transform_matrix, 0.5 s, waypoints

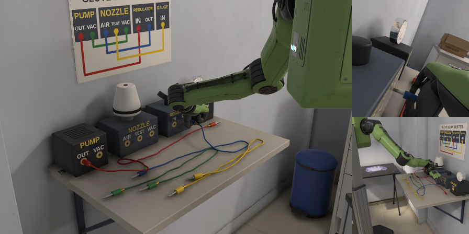R 289 -645 34, 3 -32 -95, -69 -70 21, 2, tips 18 34 106, 18 57 108, 7 45 62, -10 43 56. Base. Camera 314 613 570, 3 -93 -37, -100 -3 -1
matrix: 0.727 -0.686 0.031 0.289 -0.643 -0.695 -0.321 -0.645 0.242 0.213 -0.947 0.034; gripper: 0.002; thumb: 0.018 0.034 0.106; index: 0.018 0.057 0.108; middle: 0.007 0.045 0.062; ring: -0.010 0.043 0.056
base: 0.000 0.000 0.000

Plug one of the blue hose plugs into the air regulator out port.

matrix: 0.712 -0.690 0.130 0.294 -0.613 -0.701 -0.364 -0.648 0.342 0.179 -0.922 0.035; gripper: 0.000; thumb: 0.021 0.056 0.092; index: 0.024 0.035 0.092; middle: 0.007 0.045 0.063
